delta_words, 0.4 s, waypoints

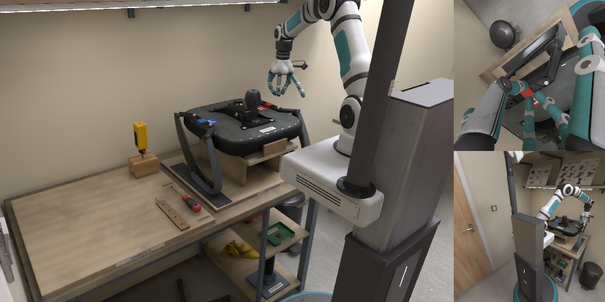R 246 475 1491, 0 100 -1, -80 0 -60, 19, tips 0 -17 146, 107 -35 134, 10 14 146, -11 14 147, -107 -35 134. Base. Camera 791, 1 46 89, 100 -2 0

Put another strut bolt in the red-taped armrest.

R right 2 up 2 away 13 tipaway 0 open 1t500500500i505498496m499500500r499500500l496499496
